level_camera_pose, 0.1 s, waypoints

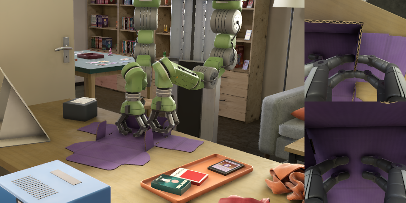R -69 523 1548, 0 100 -1, 89 0 -45, 23, tips 18 -20 130, 18 19 130, -18 21 131, -18 -20 131. L 52 492 1502, 1 100 0, 89 0 -45, 0, tips 19 8 129, 18 -7 131, -18 -6 129, -18 4 130. Base. Camera 1283, 1 24 97, 100 -2 0
R483631637500600499589500455023t500500500i500500500m500500500r500500500 L513623625501600500589500455000t500500500i500500500m500500500r500500500 B500500500

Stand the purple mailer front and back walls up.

R483635638500600500589500455033t500497503i500507504m500503503r500499503 L512626624500600500589500455001t500484490i500526478m500523481r500475480 B501500500
